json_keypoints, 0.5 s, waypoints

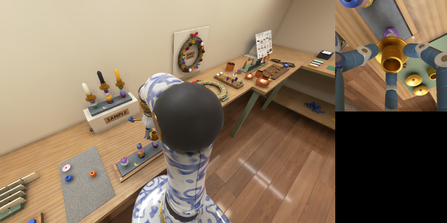R 368 -82 146, 0 -1 -100, 48 -88 1, 40, tips 0 -28 147, 24 14 146, -24 14 147. Base. Camera 6 102 682, 58 -43 -69, -60 -80 0
{"arm": {"points": [367.1, -80.9, 265.7, 353.3, -56.1, 145.3, 381.9, -108.5, 146.0], "thumb": [0.0, -28.0, 146.5], "index": [24.4, 13.9, 146.4], "middle": [-23.7, 14.1, 146.8]}, "base": [0.0, 0.0, 0.000]}

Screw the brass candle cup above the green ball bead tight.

{"arm": {"points": [366.3, -81.6, 266.3, 337.5, -83.7, 145.9, 397.8, -80.5, 146.6], "thumb": [0.0, -28.6, 146.0], "index": [24.3, 14.2, 146.3]}, "base": [-0.1, 0.0, 0.000]}
